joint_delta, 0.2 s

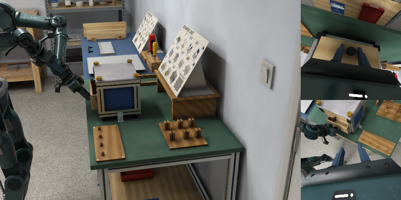R joints 67 109 -64 135 108 -49 -16, 353 -322 1151, 49 41 -77, 64 -77 0, 41. L joints 83 -6 -121 87 43 -70 -65, 470 -79 910, 61 0 -79, 0 100 0, 40. Torso joints 504. Base. Camera 476 -1816 1641, 17 90 -41, 98 -19 -2

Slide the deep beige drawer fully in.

L500501501493500505496500 B500500500
